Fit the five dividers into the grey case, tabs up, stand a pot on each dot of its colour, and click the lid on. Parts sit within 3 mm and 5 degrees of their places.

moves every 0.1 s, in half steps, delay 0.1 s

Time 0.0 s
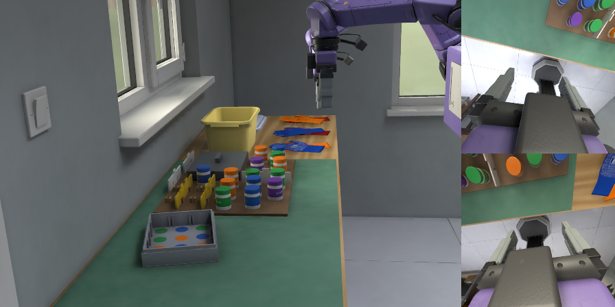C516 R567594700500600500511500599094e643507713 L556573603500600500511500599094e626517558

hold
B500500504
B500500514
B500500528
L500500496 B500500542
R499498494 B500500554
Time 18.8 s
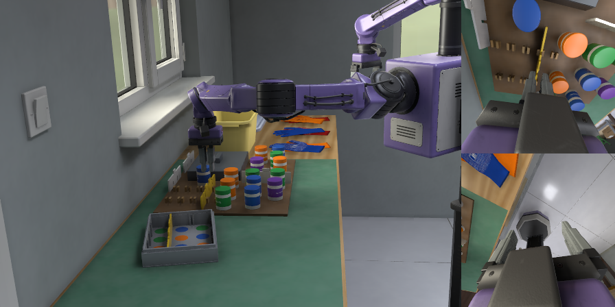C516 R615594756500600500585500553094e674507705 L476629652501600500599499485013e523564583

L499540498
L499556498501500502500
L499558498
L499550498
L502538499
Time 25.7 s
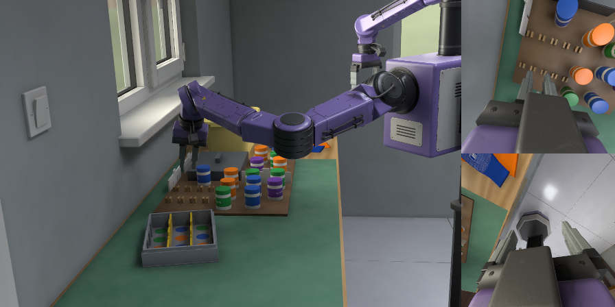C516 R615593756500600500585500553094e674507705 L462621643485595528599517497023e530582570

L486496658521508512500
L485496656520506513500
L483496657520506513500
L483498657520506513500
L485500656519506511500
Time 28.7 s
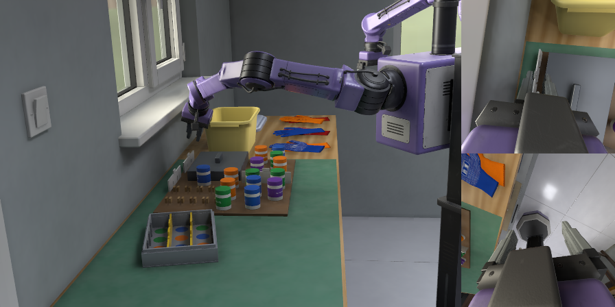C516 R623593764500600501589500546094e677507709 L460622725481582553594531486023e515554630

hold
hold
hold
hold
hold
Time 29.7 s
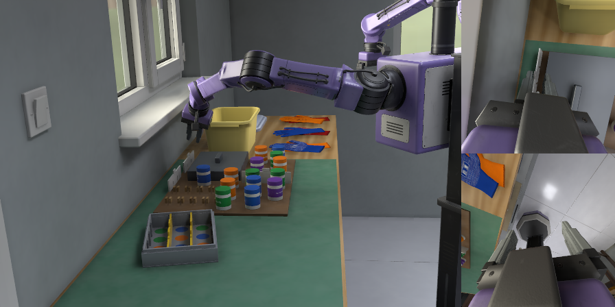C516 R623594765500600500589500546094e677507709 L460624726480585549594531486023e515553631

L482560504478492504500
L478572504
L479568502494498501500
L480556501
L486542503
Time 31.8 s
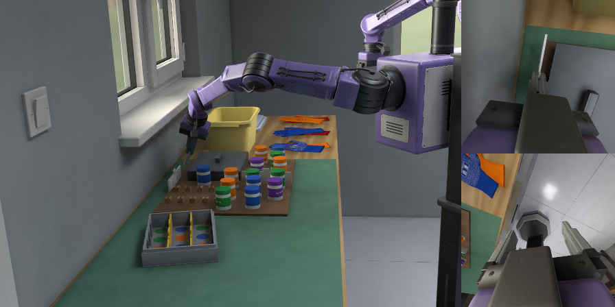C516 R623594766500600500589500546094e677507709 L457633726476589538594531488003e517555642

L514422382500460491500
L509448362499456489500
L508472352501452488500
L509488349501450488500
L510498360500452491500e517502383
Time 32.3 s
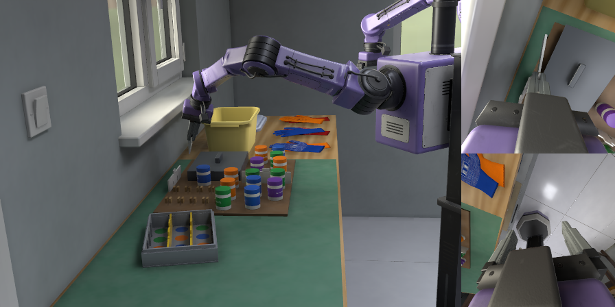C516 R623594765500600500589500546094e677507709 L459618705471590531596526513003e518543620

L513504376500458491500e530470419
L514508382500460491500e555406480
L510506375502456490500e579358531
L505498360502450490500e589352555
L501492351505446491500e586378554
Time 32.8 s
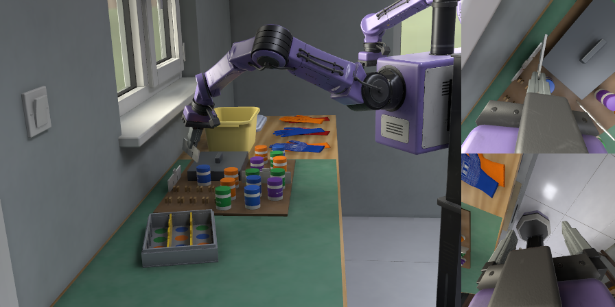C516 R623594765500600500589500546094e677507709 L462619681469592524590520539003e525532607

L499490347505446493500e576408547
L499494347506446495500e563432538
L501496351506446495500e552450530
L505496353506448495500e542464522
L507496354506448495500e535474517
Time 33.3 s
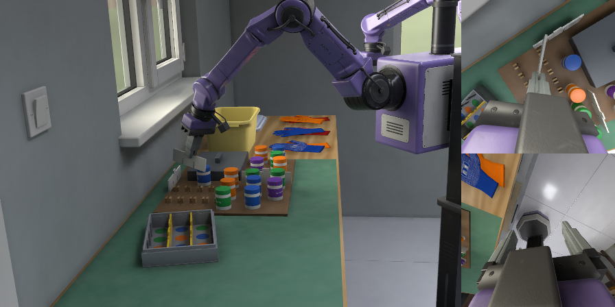C516 R623594765500600500589500546094e677507709 L462618652467593516571513569003e539514615

L508498352506448495500e525480510
L507498350506448495500e518486505
L508498347507450497500e512492501
L508500347507450497500e505498496
L510500346507452497500e498502492
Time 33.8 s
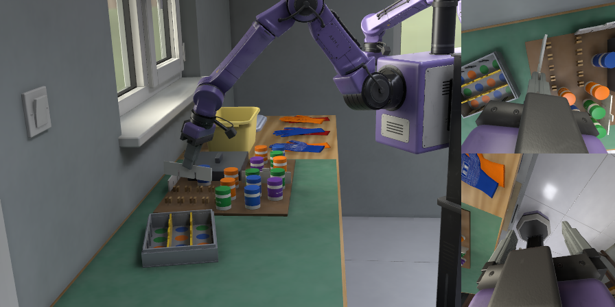C516 R623594765500600500589500546094e677507709 L463618623466594509544507589003e544510616

L509500349507454497500e491506486
L510504351508456498500e487512482
L507508363506460499500e482516482
L508512392504470500500e480518490
L505510424502480499500e480514496
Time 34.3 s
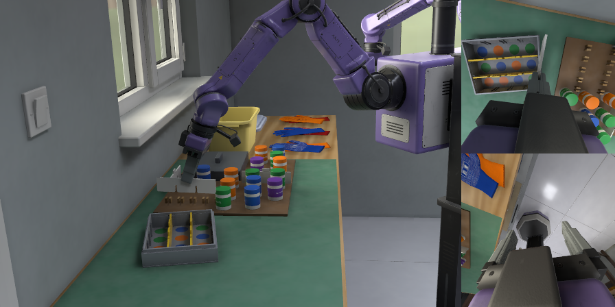C516 R623594765500600500589500546094e677507709 L465618594466594504515501599003e543511613

L504508458e487510502
L502502481500494500500
hold
hold
L500500500
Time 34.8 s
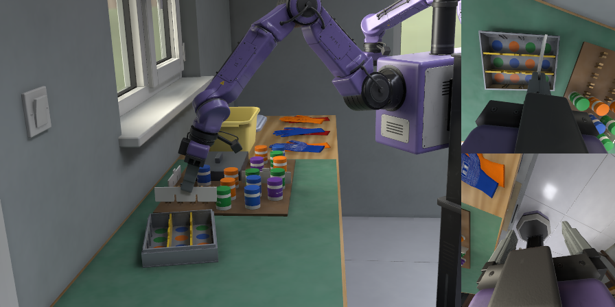C516 R623594765500600500589500546094e677507709 L465620585466594502506500600003e541513613

hold
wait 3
B497500508
B490500524
R499498498 L502500495 B484499541
B483499548
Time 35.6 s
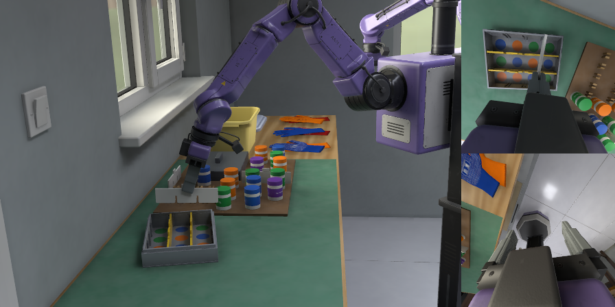C516 R621594764500600500588500548094e676507708 L467620580466594501503500600003e542513609

B486499541
B492500522
hold
R503506510 L499496512
hold
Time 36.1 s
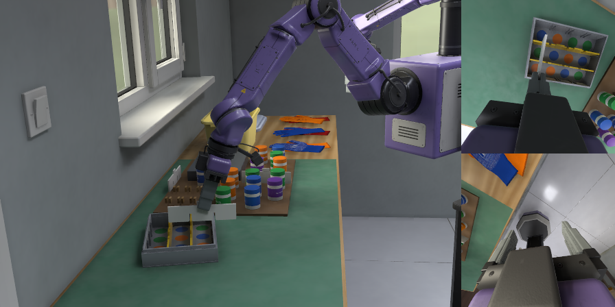C516 R609593754500600500582500557094e670507706 L477620554466594498493499600003e548513592

hold
hold
hold
hold
hold
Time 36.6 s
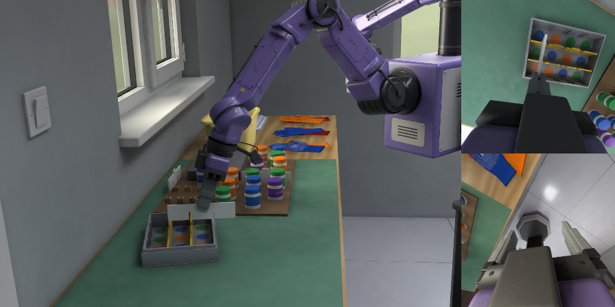C516 R610593755500600500582500557094e671507706 L477620555466594498493500600003e548513593

hold
hold
L487500502e489506510
L471500505e475514521
L444498509e455530535
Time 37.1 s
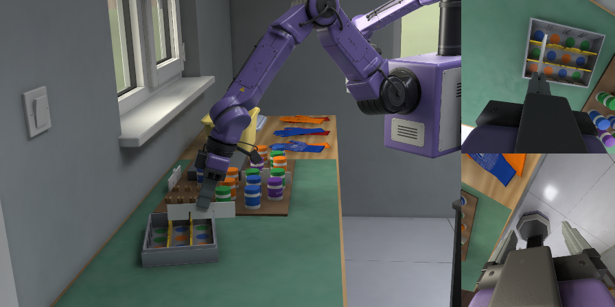C516 R610593755500600500582500557094e671507706 L476620556466594498493500600003e548513593

L424500512e441544544
L422500513e445546542
L436500511e457538530
L461498508
hold
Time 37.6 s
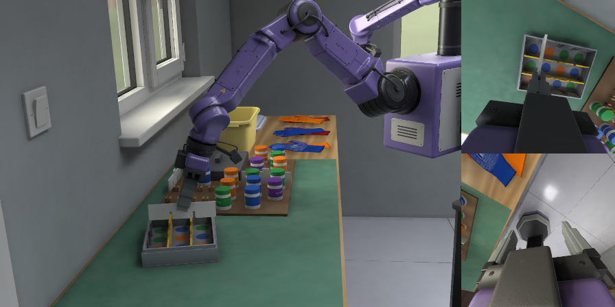C516 R610594755500600500582500557094e671507706 L464620558467594498493500600003e538520600

L494498501
hold
hold
hold
hold
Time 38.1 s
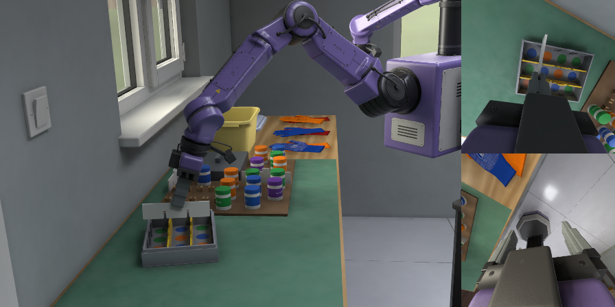C516 R610594755500600500582500557094e671507706 L462620558466594498493500600003e537522601

hold
L501512502
L502530504
L502554504
L502572504
L502582504
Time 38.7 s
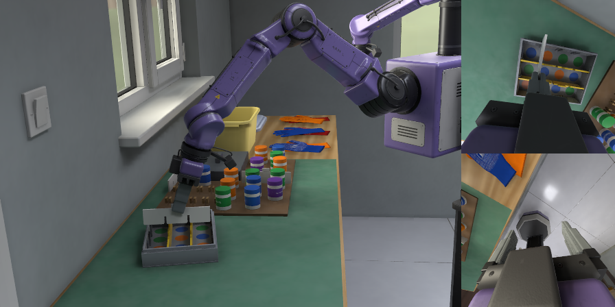C516 R610594755500600500582500557094e671507706 L462625559466594498493500600003e536523600

L501584502
L501574502
L500560500
L503554501
L500552500501500497510
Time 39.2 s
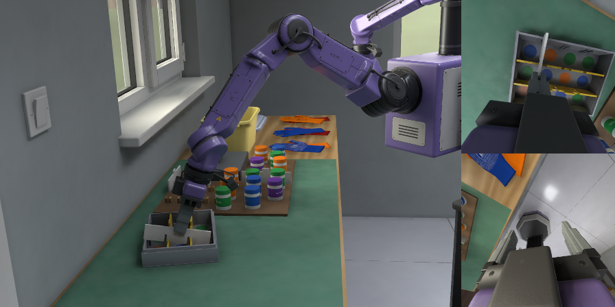C516 R611593755499600500582500557094e671506706 L462636559464593497493500600003e532529595

hold
L497552499
hold
L504492500
L508474503
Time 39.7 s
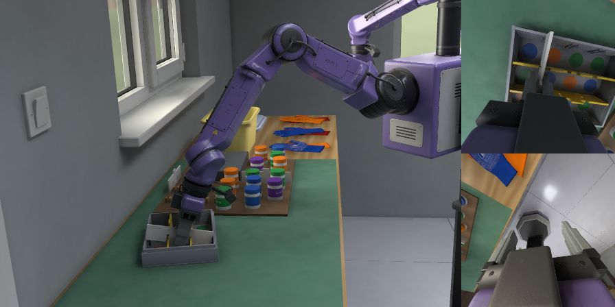C516 R609594754500600500582499557094e671507706 L461644558466594498493500600013e530532593

L503460501
L497432499e517464532
L500404504499502498500
L517396534500504496500
L537408571499506494500
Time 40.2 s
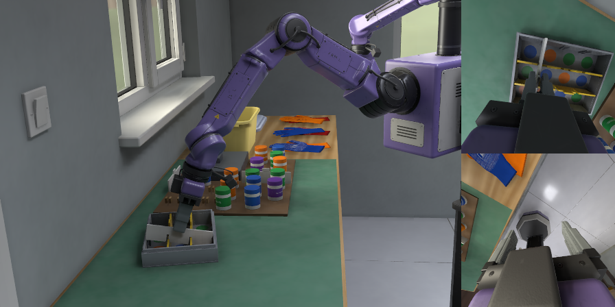C516 R610594755500600500582500557094e671507706 L462633559466594498493500600013e533528597

L552438604500506491500
L559466622502506490500
L564486631501508488500
L565496635501510488500e548468590
L569500638500510487500
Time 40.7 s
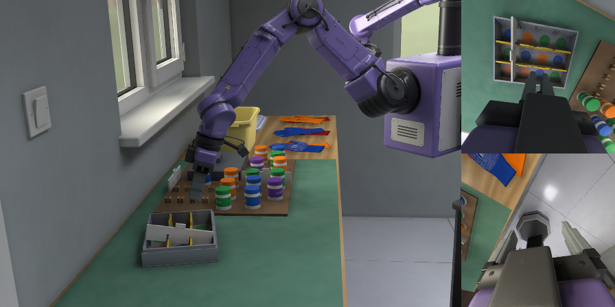C516 R610594755500600500582500557094e671507706 L472622579470595499497500600013e542516611

L570502640500510487500
L570502640502510486500
L570504640502510486500
L571504637499510485500
L571502637499510485500e562498583
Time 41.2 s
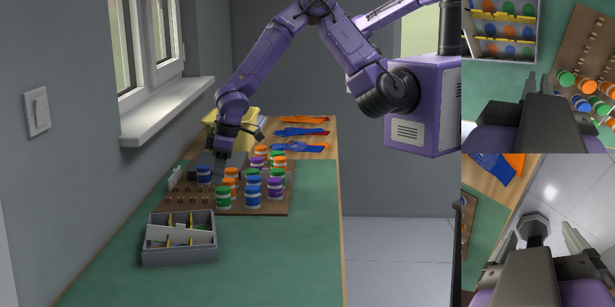C516 R610594755500600500582500557094e671507706 L485622605478598501504500600013e552512628

L572502639499510485500e566502581
L572502639499512485500e567506574
L569502638500512487500e568508567
L569502638500510487500
L569502638500510487500
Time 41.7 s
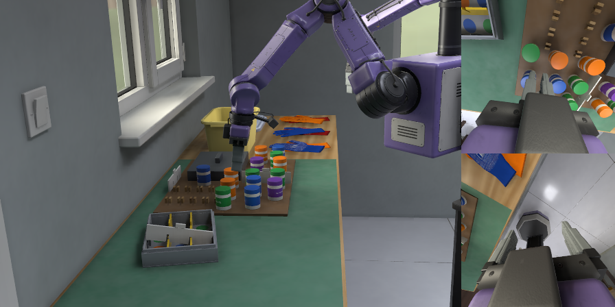C516 R610594755500600500582500557094e671507706 L497622629486599501510501599013e566512643

L571504637500510487500
L571506637500510487500e544500518
L569510638498510487500e527494500
L567516634498508487500e509494496
L561524626499508489500e495500498
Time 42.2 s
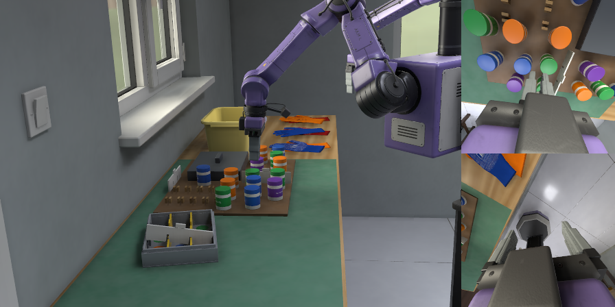C516 R610594755500600500582500557094e671507706 L512623658495600500517501599013e577513651

L547532597500506491500
L532536567
L517528536
hold
hold
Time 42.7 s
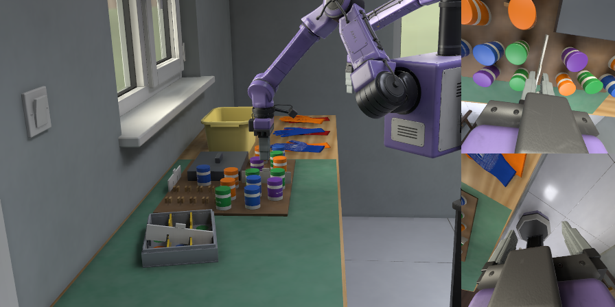C516 R610594755500600500582500557094e671507706 L519629673499600499520501598013e576515652

hold
hold
L501500502
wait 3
L500514500500502500500
L501530502
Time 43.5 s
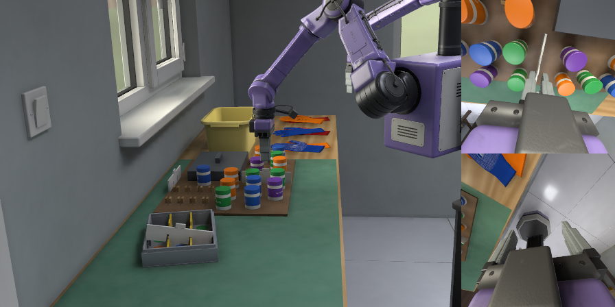C516 R610594755500600500582500557094e671507706 L519629674500600500520500598013e575515652

L501550502
L501560502
L501554502
L502542499
L502524499
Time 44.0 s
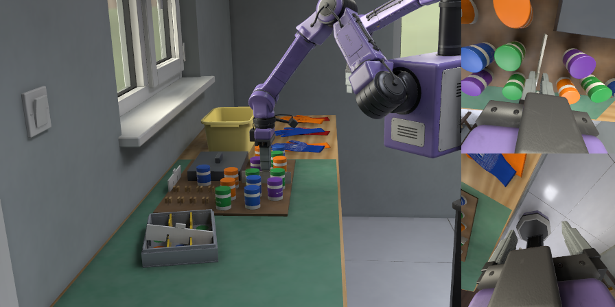C516 R610594755500600500582500557094e671507706 L520638674500600500521500598013e571519655

hold
hold
L500502500502502499487
hold
hold
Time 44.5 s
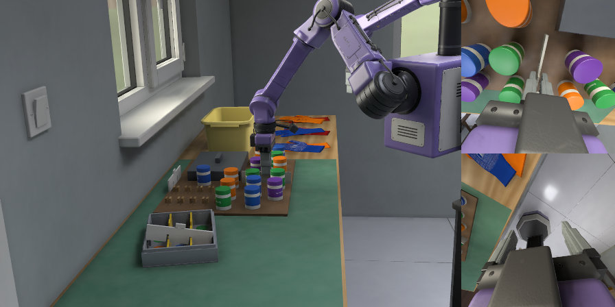C516 R610594755500600500582500557094e671507706 L520641674500600500521500598003e569520656

L500500500500500500500
L500498500
L500486500
L500466500
L500432500
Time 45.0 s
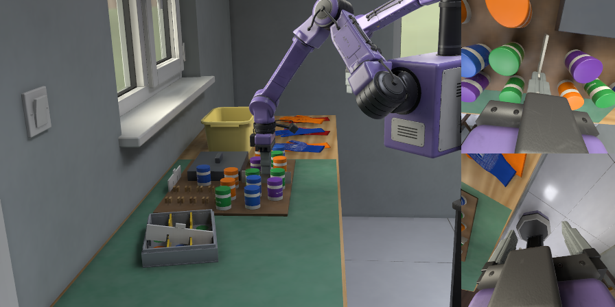C516 R610594755500600500582500557094e671507706 L520640674500600500522500598003e569520655

L497402495
L483398468499498498500
L464410435499494498500e518460454
L447438404499492498500
L434462383500492500500
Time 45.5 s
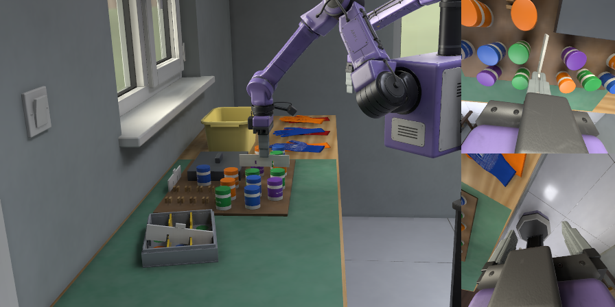C516 R611594755500600500582500557094e671507706 L518625670500600500521500598003e575512649

L429482372500490500500
L427492367498490501500
L426498365498490501500
L424500366498490501500
L424502366498488501500e434510452
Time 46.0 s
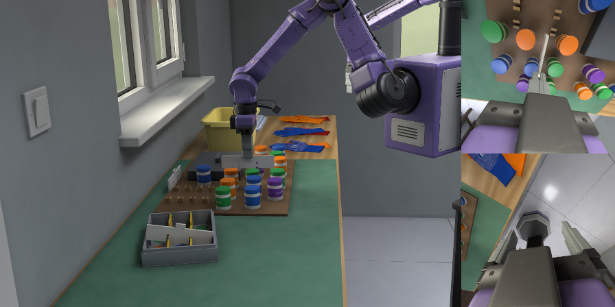C516 R610594755500600500582500557094e671507706 L504620647500600501515499599003e566509639

L424502366498488501500e434514452
L426502365498488501500e435518449
L426500365498488501500e435520445
L425500363498488501500e435524440
L423500364498488501500e436530437
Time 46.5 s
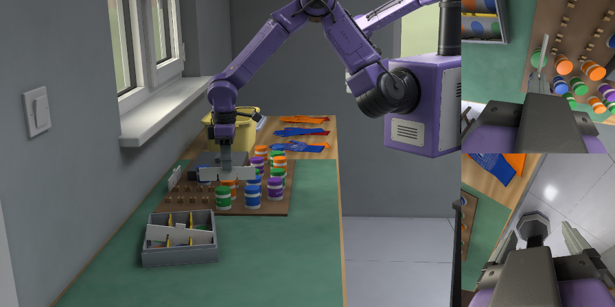C516 R610594755500600500582500557094e671507706 L489620621501600501507499600003e553511628

L423500364498490501500e437534435
L424502366498490501500
L426504365498490501500
L427508367498490501500
L427516369499490503500
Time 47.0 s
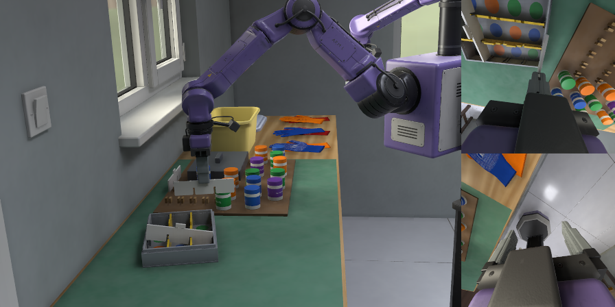C516 R610594755500600500582500557094e671507706 L474620596501600501500499600003e541518615

L432526378499492503500
L446536406499492503500
L465540437
L480530468
hold
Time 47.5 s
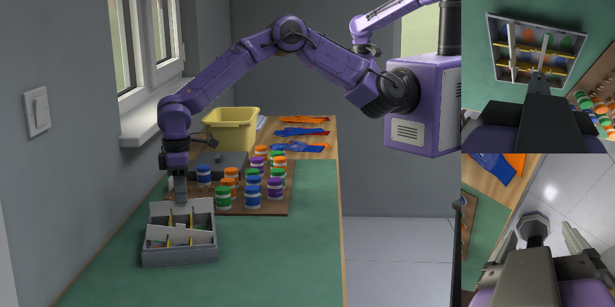C516 R610593755500600500582500557094e671507706 L462625574501600501494499600003e530530602

hold
hold
hold
hold
hold
hold
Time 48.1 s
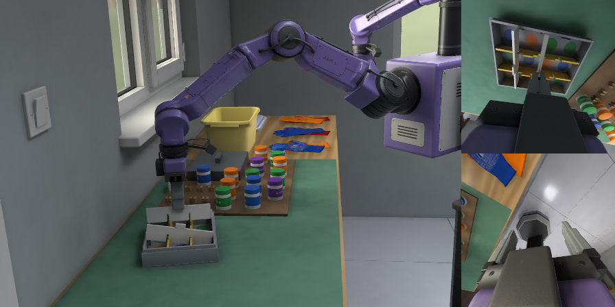C516 R610594755500600500582500557094e671507706 L461627573500600500494500600003e529532601

hold
L501500502
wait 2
L502512499
L502526499500498500500
L503548496
L502562499
L500564500
